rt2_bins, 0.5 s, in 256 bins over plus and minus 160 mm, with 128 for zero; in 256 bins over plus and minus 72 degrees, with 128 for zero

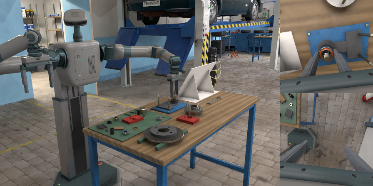R 325 -455 297, 0 0 -100, 0 -100 0, 128. L 523 486 72, 0 0 -100, 0 -100 0, 50. Base. Camera 1609 -1096 621, -65 71 -27, 75 67 -3

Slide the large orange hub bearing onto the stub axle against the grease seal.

0 128 128 128 128 128 128 0 128 127 125 128 128 128 171 128 128 128
